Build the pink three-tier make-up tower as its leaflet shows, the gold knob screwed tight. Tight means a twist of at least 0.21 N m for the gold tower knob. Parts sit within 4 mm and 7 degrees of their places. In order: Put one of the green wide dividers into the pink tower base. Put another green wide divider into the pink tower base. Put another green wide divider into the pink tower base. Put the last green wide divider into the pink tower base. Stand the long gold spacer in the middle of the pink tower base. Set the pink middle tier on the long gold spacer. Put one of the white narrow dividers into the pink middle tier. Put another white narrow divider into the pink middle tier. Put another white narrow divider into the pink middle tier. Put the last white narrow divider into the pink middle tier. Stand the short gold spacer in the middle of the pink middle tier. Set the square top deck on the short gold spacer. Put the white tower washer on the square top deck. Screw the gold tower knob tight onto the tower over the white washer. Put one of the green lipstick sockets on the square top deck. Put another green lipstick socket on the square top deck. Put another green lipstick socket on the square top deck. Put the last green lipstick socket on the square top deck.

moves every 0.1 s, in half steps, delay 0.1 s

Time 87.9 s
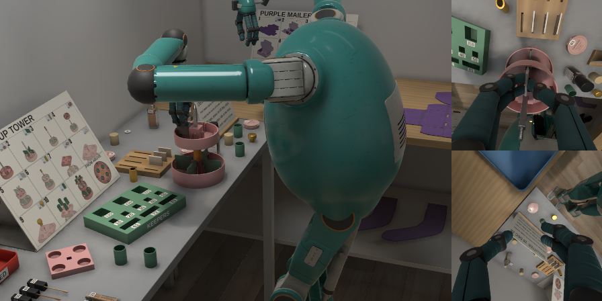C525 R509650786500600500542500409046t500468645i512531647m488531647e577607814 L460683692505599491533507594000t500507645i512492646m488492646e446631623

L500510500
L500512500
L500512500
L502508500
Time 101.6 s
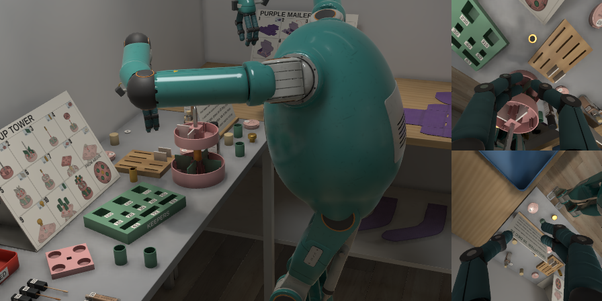C525 R509650786500600500542500409046t500468645i512531647m488531647e577607814 L438685690509599495482507598012t500515645i512486647m488486646e446633620

L507570576510568500500
L505558558508552501500
L503544536506534501500
L503526518504516499500
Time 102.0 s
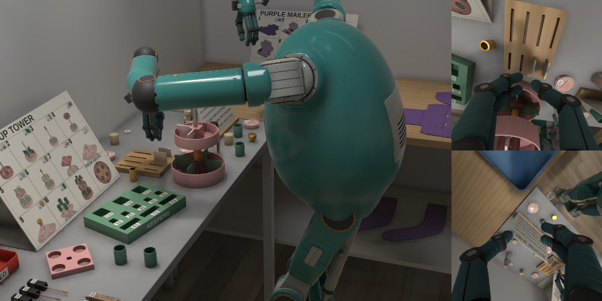C525 R509650786500600500542500409046t500468645i512531647m488531647e577607814 L439699705507600497529501596012t500515645i512486647m488486646e446641633

L501512508502506500500
hold
hold
hold
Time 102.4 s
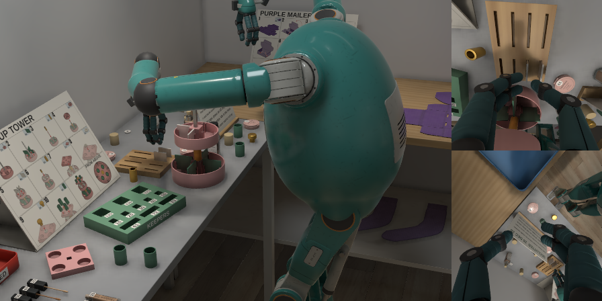C525 R509650786500600500542500409046t500468645i512531647m488531647e577607814 L439702708506600498537500593012t500515645i512486647m488486646e447643635

L500516500
L502534500
L502544502498502500500
L500544502
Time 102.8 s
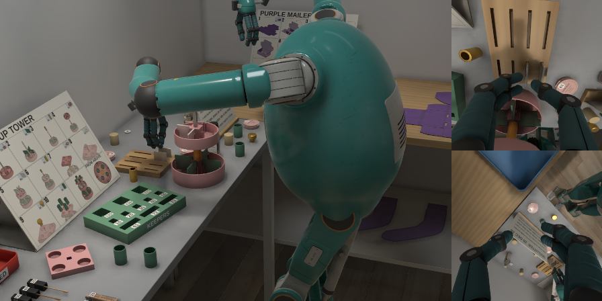C525 R509650786500600500542500409046t500468645i512531647m488531647e577607814 L439707708506600498537500593012t500515645i512486647m488486646e447645635

L500538502
L500530500
L502516500
hold
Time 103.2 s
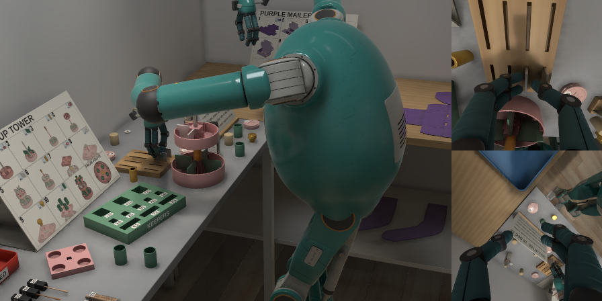C525 R509650786500600500542500409046t500468645i512531647m488531647e577607814 L439715708506600497537501593012t500515645i512486647m488486646e448649637

L500500500
hold
Lt500499500i500503499m500501500
Lt500496500i500506499m500504500
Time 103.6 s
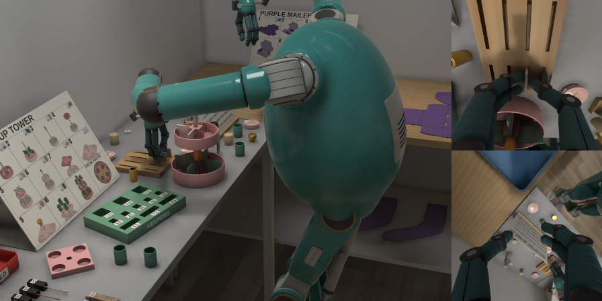C525 R509650786500600500542500409046t500468645i512531647m488531647e577607814 L439715708506600497537501593012t500515645i512486647m488486646e448650636

hold
Lt500496500i500505500m500504500
Lt500496500i500504500m500504500
Lt500496500i500504500m500504500
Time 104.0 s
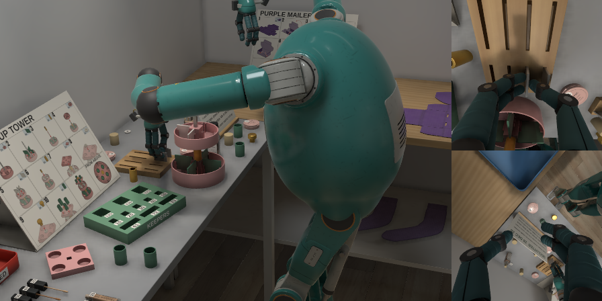C525 R509650786500600500542500409046t500468645i512531647m488531647e577607814 L439715708506600497537501593004t500511645i512491646m488490646e448650636

Lt500501500i500499500m500504500
Lt500499500i500501500m500501500
Lt500489494i500509496m500508496
Lt500478489i500516493m500514493
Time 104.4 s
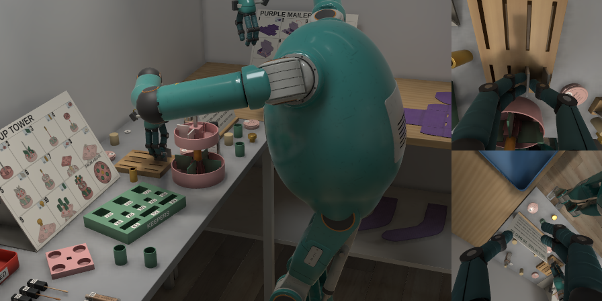C525 R509650786500600500542500409046t500468645i512531647m488531647e577607814 L439715708506600497537501593002t500511646i512492647m488492647e448650636

Lt500474485i500520490m500518490
L500484500t500476486
L500460500i500520490m500518491
L500436502500502500500
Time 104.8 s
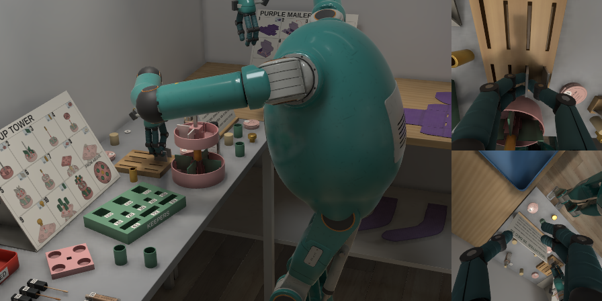C525 R509650786500600500542500409046t500468645i512531647m488531647e577607814 L439712708506600497537501593000t500508644i512493646m488493646e448649636

L504424501500506500500
L514418502500526500500
L529418506500550502500
L538426510498566502500
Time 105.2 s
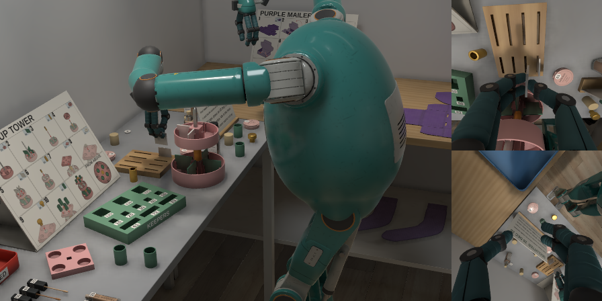C525 R509650786500600500542500409046t500468645i512531647m488531647e577607814 L442696709505600497549500587000t500508644i512493646m488493646e446641636

L538440510498574502500
L538454512498576502500
L538460512498574502500
L540462512496574503500
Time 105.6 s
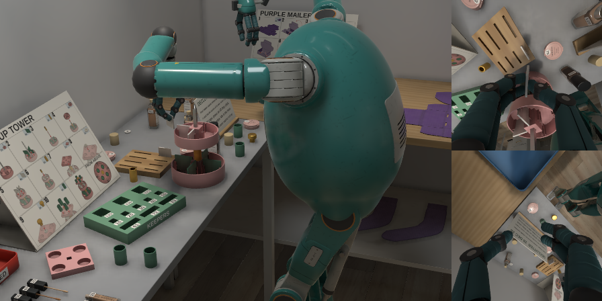C525 R509650786500600500542500409046t500468645i512531647m488531647e577607814 L450684711500600494587503549000t500508644i512493646m488493646e446633639

L540464510496576503500
L536466511498574502500
L534468513498574502500e506458511
L534466513500574502500e507450509
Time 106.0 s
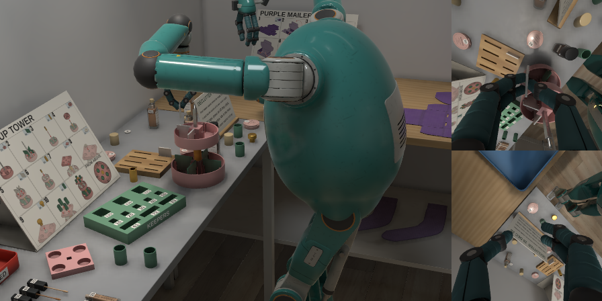C525 R509650786500600500542500409046t500468645i512531647m488531647e577607814 L458676713494600494600506496000t500508644i512493646m488493646e447628643

L534462513504574501500e504464501
L538466500505572495500
L542468486506570487500
L546476469504570483500
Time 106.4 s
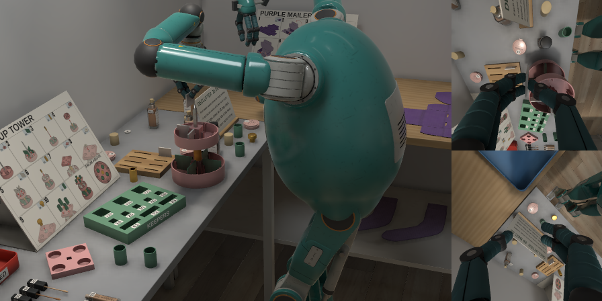C525 R509651786500600500542500409046t500468645i512531647m488531647e577607814 L466669714493600501583506445000t500508644i512493646m488493646e448621644

L548490454498572488500
L545502447497574494500
L536508446498576500500
L530512443499576504500
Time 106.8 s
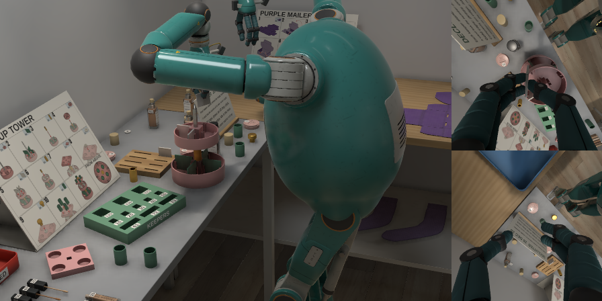C525 R509650786500600500542500409046t500468645i512531647m488531647e577607814 L476667705501600502543501410000t500508644i512493646m488493646e447623637

L524514442501574506500
L518516443499572506500
L510516446499568508500
L501514453499556506500
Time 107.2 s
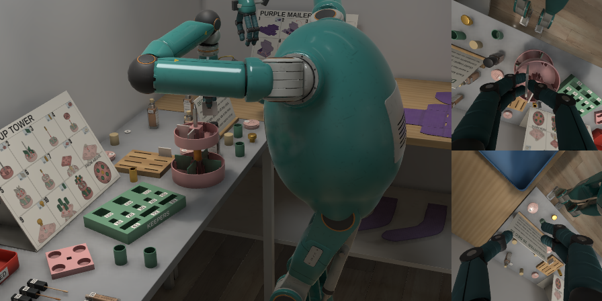C525 R509650786500600500542500409046t500468645i512531647m488531647e577607814 L480670692497600502490502401000t500508644i512493646m488493646e446626628

L494512462497538505500e502502461
L492508477498522502500
L494504489498510502500t500478487i500521489m500518490
hold
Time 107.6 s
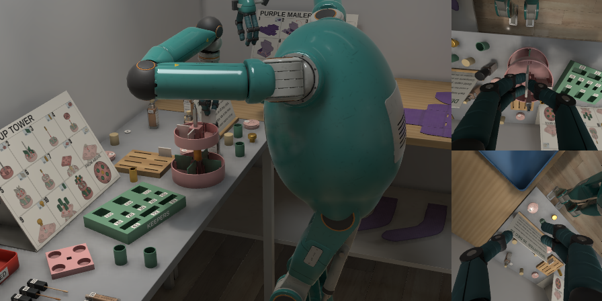C525 R509650786500600500542500409046t500468645i512531647m488531647e577607814 L479673685494600503465501406000t500508644i512493646m488493646e446627620

hold
L500500500
hold
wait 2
L500502500502500498500
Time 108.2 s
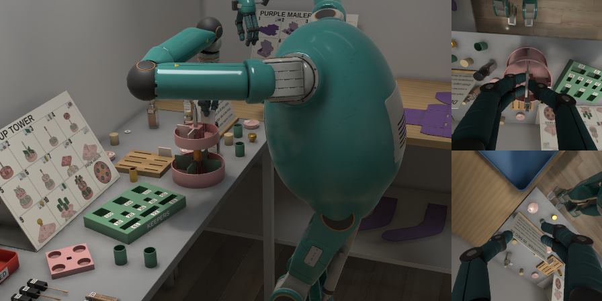C525 R509650786500600500542500409046t500468645i512531647m488531647e577607814 L479673685493600502465500406000t500508644i512493646m488493646e446627620

L500506498504500497500
L499508496506500497500
L501508496506500497500
L502510498506500497500
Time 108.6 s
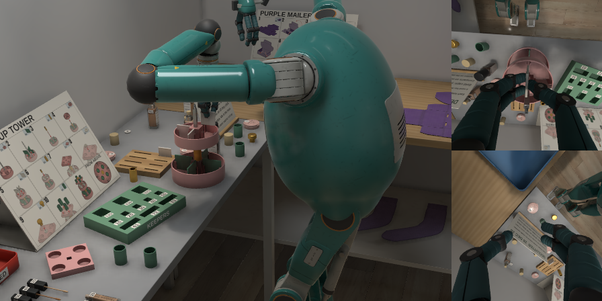C525 R509650786500600500542500409046t500468645i512531647m488531647e577607814 L479674685495600505465503406000t500508644i512493646m488493646e446629618

L500512500
L498512500
L498510500
L500510500
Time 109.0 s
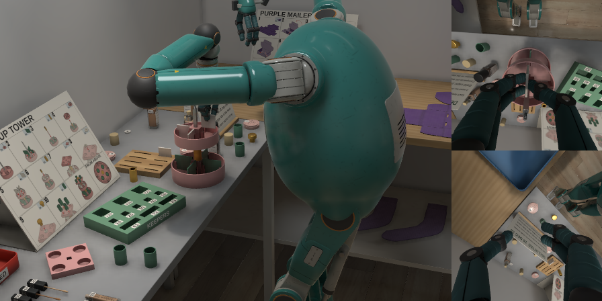C525 R509650786500600500542500409046t500468645i512531647m488531647e577607814 L479676685496600507465505407000t500508644i512493646m488493646e447631615

L500512500
L498512500
L498512500
L500510500
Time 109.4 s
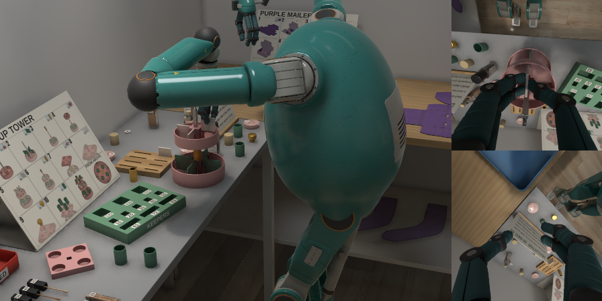C525 R509650786500600500542500409046t500468645i512531647m488531647e577607814 L479679685496600507465505407000t500508644i512493646m488493646e447632615

L500510500
L500510500
L500512500
L500512500
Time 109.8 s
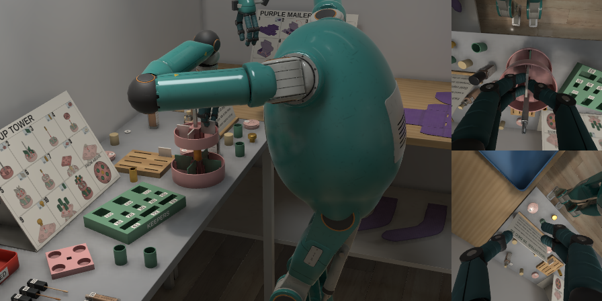C525 R509650786500600500542500409046t500468645i512531647m488531647e577607814 L479681685496600507465505407000t500508644i512493646m488493646e447634615

L500512500
L500510500
L500510500
L500510500
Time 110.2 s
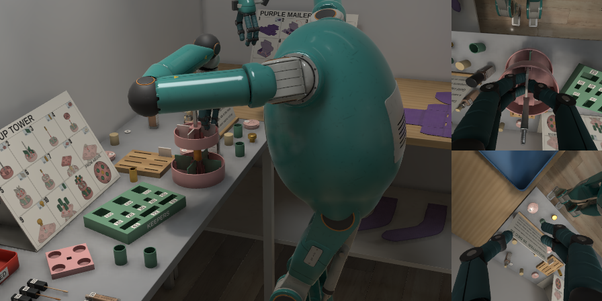C525 R509650786500600500542500409046t500468645i512531647m488531647e577607814 L479683685496600507465505407000t500508644i512493646m488493646e447636615

L500512500
L500512500
L500512500
L500508500
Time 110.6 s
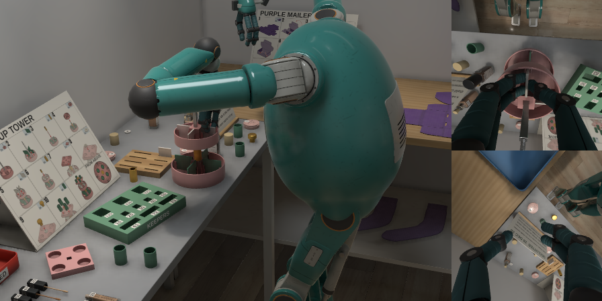C525 R509650786500600500542500409046t500468645i512531647m488531647e577607814 L478686685496600507465505406000t500508644i512493646m488493646e447637615

hold
L500500500
hold
Lt500479489i500520489m500517491
Lt500490495i500510495m500509496
Lt500501500i500500501m500500501
Lt500502500i500498500m500498500
Lt500502500i500497500m500497500
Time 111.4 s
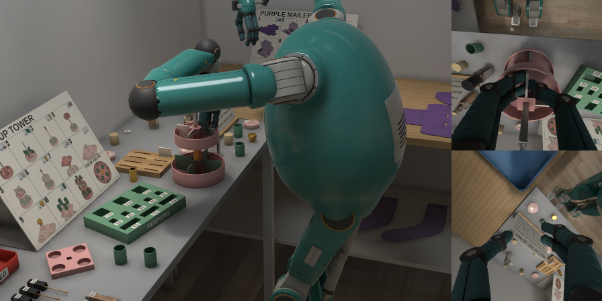C525 R509650786500600500542500409046t500468645i512531647m488531647e577607814 L479687685496600507465505407000t500509645i512493646m488493646e447638614

Lt500503499i500496499m500496499
Lt500503500i500496500
Li500496500m500497500
Lm500497500
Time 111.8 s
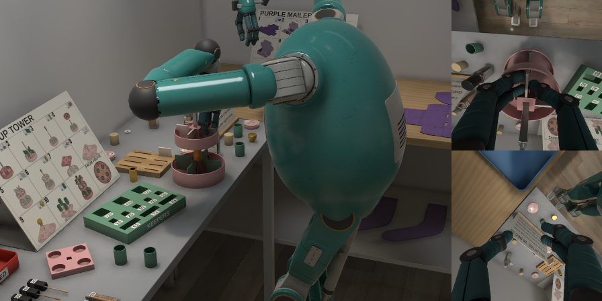C525 R509650786500600500542500409046t500468645i512531647m488531647e577607814 L478687685496600507465505406006t500512644i512489646m488489646e447638614

L500486500t500502501i500498500m500498501
L500462500500498500500m500498501
L501444510500486498500
L504436524499466496500t500501500
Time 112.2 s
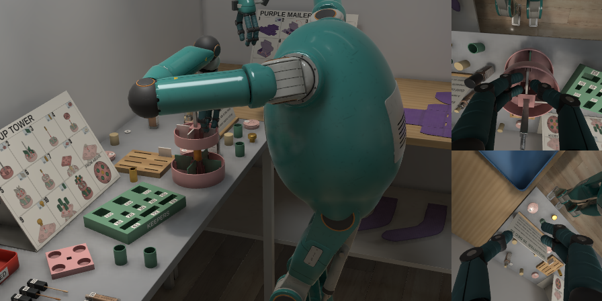C525 R509650786500600500542500409046t500468645i512531647m488531647e577607814 L479683685496600507465505406011t500514645i512486646m488486646e447636615

L505442534499448494500
L506454538497436494500
L504466538497430494500e499464549
L502472538495428495500e501466544
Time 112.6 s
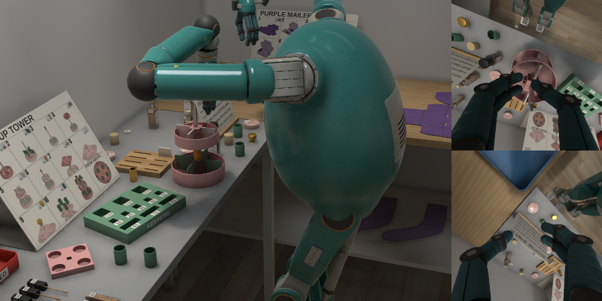C525 R509650786500600500542500409046t500468645i512531647m488531647e577607814 L480671691498600505499505400012t500515645i512486646m488486647e446628623

L500476538495428493500e503472544
L500480538495428493500e504476540
L498486539495428495500
L496486541495428495500
